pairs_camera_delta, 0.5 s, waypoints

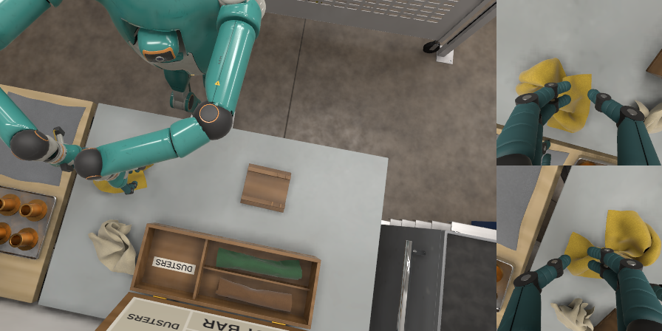R -508 -9 877, 0 16 99, 94 -35 5, 24, tips 0 -21 145, 12 20 147, -12 20 147. L -363 35 874, 0 17 99, 15 97 -16, 25, tips 0 21 146, 12 -20 147, -12 -20 147. Base. Camera 1804, 0 -17 -99

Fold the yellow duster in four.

R: position x=+3 y=+4 z=+21 rotation rx=-0.1 ry=+3.2 rz=+18.9 grip=+1 thumb thumb_x=+0 thumb_y=-1 thumb_z=+0 index index_x=+0 index_y=+0 index_z=+1 middle middle_x=+0 middle_y=+1 middle_z=+0 | L: position x=-7 y=+5 z=+20 rotation rx=+0.1 ry=-0.2 rz=-1.4 grip=+1 thumb thumb_x=+0 thumb_y=+0 thumb_z=+0 index index_x=+0 index_y=+0 index_z=+0 middle middle_x=+0 middle_y=+0 middle_z=+0 | base forward=+0 left=+0 turn_left=+0.0
